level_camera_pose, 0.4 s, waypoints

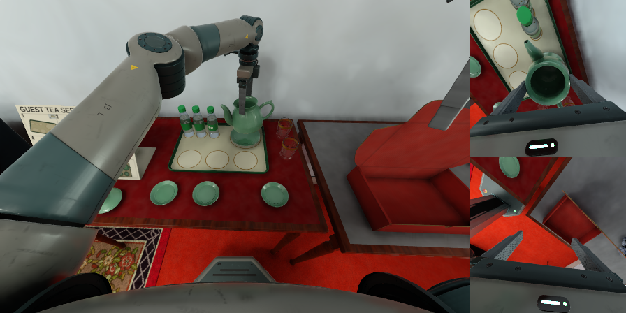R 449 187 273, 14 96 -24, 87 0 50, 128. L 46 387 627, 0 100 0, 28 0 96, 109. Base. Head 0 50. Camera 591, 0 77 64, 100 0 0
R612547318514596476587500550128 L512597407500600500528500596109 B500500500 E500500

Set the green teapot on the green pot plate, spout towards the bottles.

L512603407500600500528500596099
